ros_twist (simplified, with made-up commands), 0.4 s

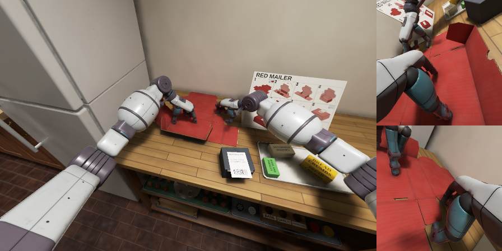R 854 -232 12, 14 8 -99, 86 48 16, 35, tips 23 20 139, 23 96 141, 9 54 93. L 814 -3 21, 1 0 -100, -2 100 0, 72, tips 21 5 154, 21 -119 156, 9 -56 79. Base. Head -2 44. Camera 189 -2 594, 72 -2 -70, -3 -100 0

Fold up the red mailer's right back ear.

right_twist: {linear: {x: 0.003, y: 0.014, z: -0.004}, angular: {x: 0.00, y: 0.00, z: 0.00}}
right_gripper: {position: 0.035}
right_thumb: {thumb_x: 0.000, thumb_y: 0.000, thumb_z: 0.000}
right_index: {index_x: 0.000, index_y: 0.000, index_z: 0.000}
right_middle: {middle_x: 0.000, middle_y: 0.000, middle_z: 0.000}
left_twist: {linear: {x: 0.000, y: 0.000, z: 0.000}, angular: {x: 0.00, y: 0.00, z: 0.00}}
left_gripper: {position: 0.057}
left_thumb: {thumb_x: 0.000, thumb_y: 0.000, thumb_z: 0.000}
left_index: {index_x: 0.000, index_y: 0.000, index_z: 0.000}
left_middle: {middle_x: 0.000, middle_y: 0.000, middle_z: 0.000}
cmd_vel: {linear: {x: 0.000, y: 0.000}, angular: {z: 0.000}}
head: {pan: 0.00, tilt: 0.00}
